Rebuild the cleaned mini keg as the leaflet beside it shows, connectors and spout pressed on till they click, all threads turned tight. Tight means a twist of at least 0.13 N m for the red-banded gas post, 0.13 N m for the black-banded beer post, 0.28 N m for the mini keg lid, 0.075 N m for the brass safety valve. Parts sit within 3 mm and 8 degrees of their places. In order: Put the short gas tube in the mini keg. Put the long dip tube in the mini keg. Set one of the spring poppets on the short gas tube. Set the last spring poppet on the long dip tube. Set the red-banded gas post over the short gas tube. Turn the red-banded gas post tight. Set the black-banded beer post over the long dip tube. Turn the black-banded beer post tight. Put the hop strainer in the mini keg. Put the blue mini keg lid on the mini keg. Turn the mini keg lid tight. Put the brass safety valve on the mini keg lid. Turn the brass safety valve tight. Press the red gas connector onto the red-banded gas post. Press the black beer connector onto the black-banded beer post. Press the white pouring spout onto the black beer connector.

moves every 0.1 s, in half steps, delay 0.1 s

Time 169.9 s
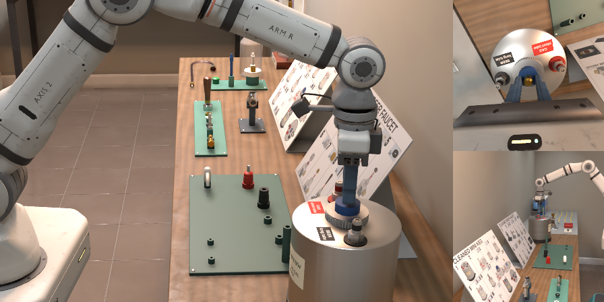C524 R551631500500600500505500600026e462543497

R500498500498392500500
R500500500498394502500
R500500500498394502500
R500500500500394500500
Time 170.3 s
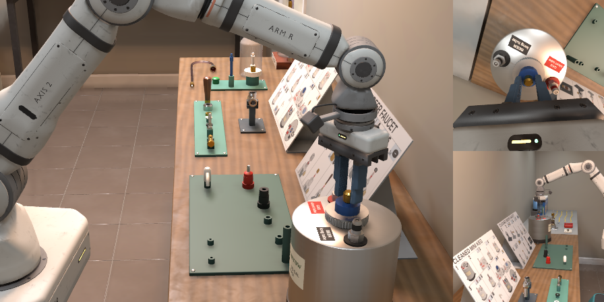C524 R551631500500600500433500575026e462544497

R498500500500394500500
R498498500500392500500
R500498500498400500500
R500500500500436500500
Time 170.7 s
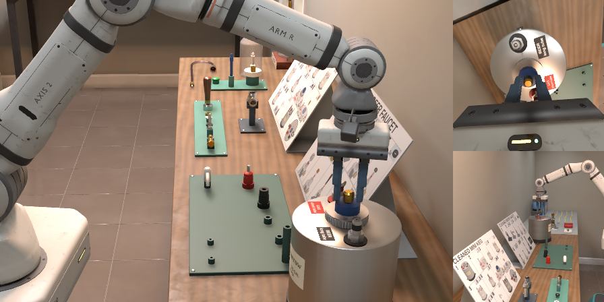C524 R551631500500600500400500507026e462544497

R500500500500476500500
R500500500500496500500
R500500500500500500486
hold
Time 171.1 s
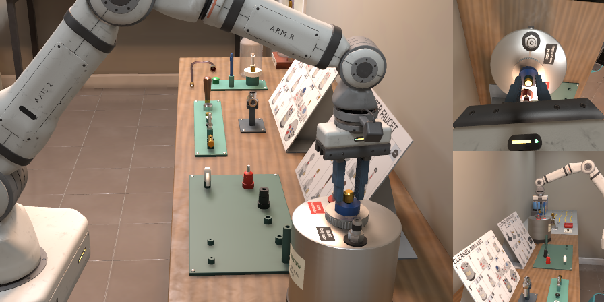C524 R551631500500600500402500478026e463544497

hold
hold
hold
hold
R500498500500508500500
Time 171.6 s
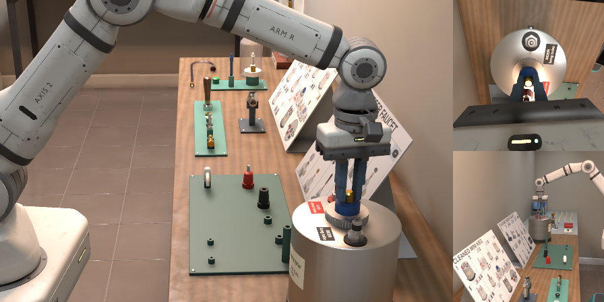C524 R551631500500600500402500478017e463544497

R500498500500544500500
R500498500500582500500
R500498500500602500500
R500498500500606498500
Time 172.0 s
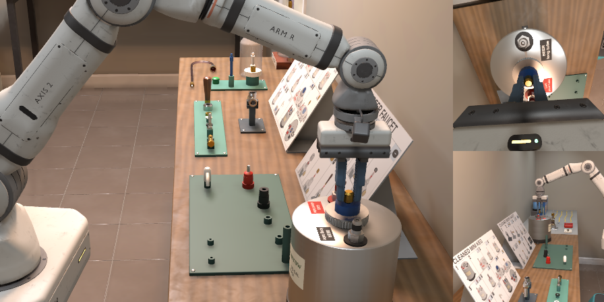C524 R551631500500600500400500508017e463544497

R500498500500606498500
R500498500502606500500
R500498500502606500500
R500498500502606498500
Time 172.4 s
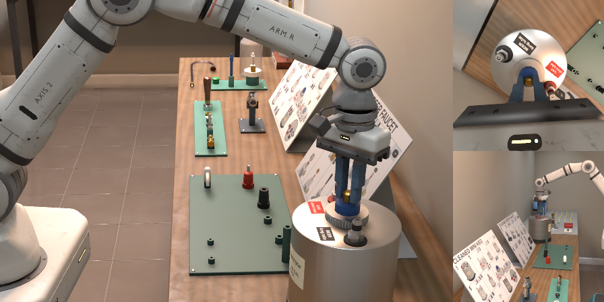C524 R551631500500600500434500575017e463544497

R500498500500606498500
R500498500500608500500
R500498500502608500500
R500498500502606498500
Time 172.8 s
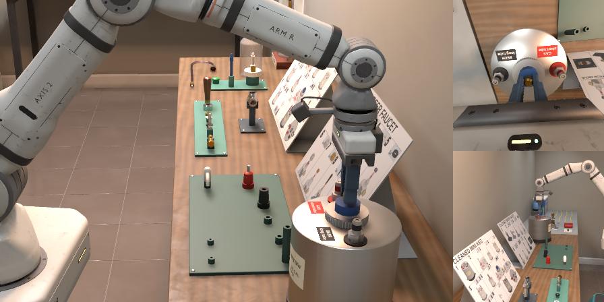C524 R551631500500600500515500599017e463544497

R500498500500606498500
R500500500500606500500
R500500500502608500500
R500500500502608498500
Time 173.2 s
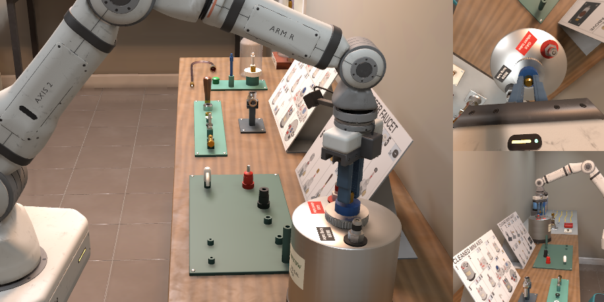C524 R551631500500600500573501568017e463544497

R500500500500606498500
R500500500500606498500
R500498500502606498500
R500498500502606498500
